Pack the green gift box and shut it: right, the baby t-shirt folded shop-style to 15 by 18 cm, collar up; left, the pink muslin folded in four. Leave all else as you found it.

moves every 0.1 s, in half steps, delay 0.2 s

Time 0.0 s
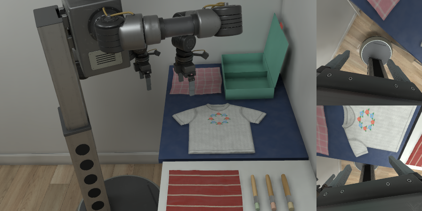C536 R510724590500600500533500406110e545633547 L461755655500600500532500405110e387724656

hold
B500500504
B500500513
B500500527
L499500501 B500500541
R499500504 B500500553
B500500562
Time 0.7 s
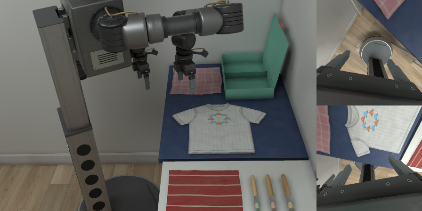C536 R510724595500600500538500407110e547633552 L457755657500600500537500407110e385724654

L499500501 B500500569
B500500573
B500500575
B500500575
B500500572
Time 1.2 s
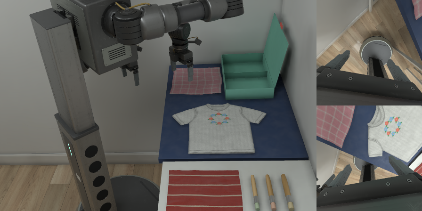C536 R505724622500600500562500421110e552633593 L438755667500600500561500421110e368724643

B500500566
B500500558
B500500548
B500500537
B500500524
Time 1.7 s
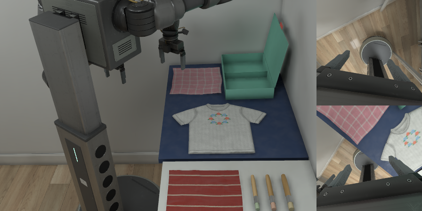C536 R496724642500600500577500437110e549633621 L420755671500600500577500436110e358724633

L501500499
R503500497
B503500495
B505500492
L501500501 B507500489
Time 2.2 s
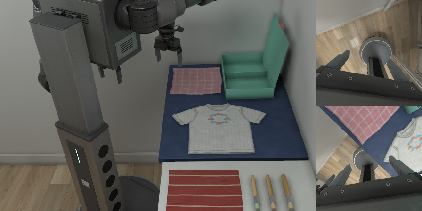C536 R493724646500600500581500441110e547633631 L416755671500600500581500441110e355724629

R500500503 B508500487
B509500485
B509500484
B510500484
B510500484
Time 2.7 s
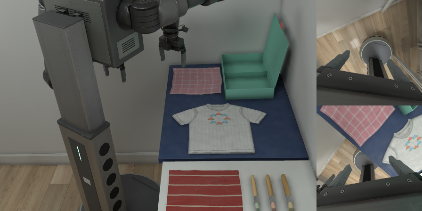C536 R499724646500600500578500437110e552633628 L423755674500600500577500437110e360724636

B509500485
B508500487
B507500489
B506500491
B504500494
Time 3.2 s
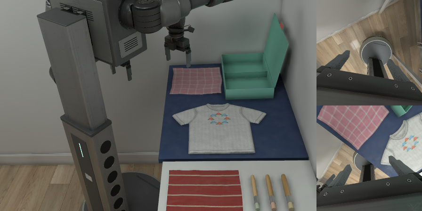C536 R504724645500600500575500434110e555633625 L430755677500600500574500433110e364724641

hold
hold
hold
hold
hold
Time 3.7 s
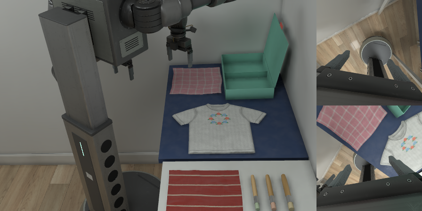C536 R505724645500600500574500432110e557633623 L432755678500600500573500432110e366724644

hold
hold
hold
hold
hold
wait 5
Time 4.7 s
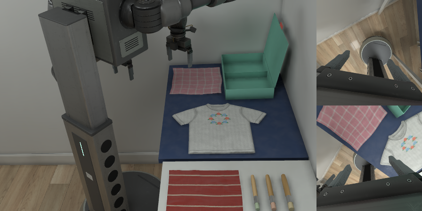C536 R505724645500600500574500433110e557633623 L432755678500600500573500432110e366724643

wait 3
B500500501
B500500505
B500500509
B500500510
B500500507
hold
hold
